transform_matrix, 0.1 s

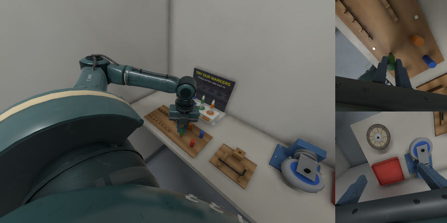R 508 -204 266, 0 0 -100, 0 100 0, 110. L 356 309 55, 0 0 -100, 72 -69 0, 17. Base. Head 51 41. Camera 82 66 478, 47 59 -66, 78 -62 0
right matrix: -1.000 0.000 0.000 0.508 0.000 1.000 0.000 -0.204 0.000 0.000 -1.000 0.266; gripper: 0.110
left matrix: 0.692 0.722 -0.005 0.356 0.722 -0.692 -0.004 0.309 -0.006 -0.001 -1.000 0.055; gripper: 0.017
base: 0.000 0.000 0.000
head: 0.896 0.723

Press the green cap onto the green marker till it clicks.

left matrix: 0.646 0.763 -0.004 0.374 0.763 -0.646 -0.005 0.315 -0.006 0.000 -1.000 0.099; gripper: 0.000
